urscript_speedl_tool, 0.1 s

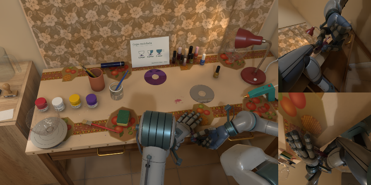R 219 877 497, -99 -9 -12, -8 99 -11, 4, tips 15 44 120, 19 63 122, 8 62 122, -8 29 64, -17 31 57. L 208 940 548, 39 83 40, -59 56 -58, 93, tips 15 37 105, 26 -137 97, 4 -150 97, -17 -141 93, -38 -121 81. Camera 1654, -1 76 65, 100 2 0

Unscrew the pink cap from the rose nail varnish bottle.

speedl(in_tool([0.000, 0.000, 0.000, 0.00, 0.00, 0.00]), a=5) # right
rq_move(255) # right
set_thumb([-0.009, -0.032, 0.032]) # right
set_index([0.009, 0.008, 0.005]) # right
set_middle([0.004, 0.033, 0.026]) # right
set_ring([0.000, 0.000, 0.000]) # right
set_little([0.000, 0.000, 0.000]) # right
speedl(in_tool([0.000, 0.000, 0.000, 0.00, 0.00, 0.00]), a=5) # left
rq_move(0) # left
set_thumb([0.000, 0.000, 0.000]) # left
set_index([-0.001, -0.011, -0.013]) # left
set_middle([0.000, 0.000, 0.000]) # left
set_ring([0.000, 0.000, 0.000]) # left
set_little([0.000, 0.000, 0.000]) # left
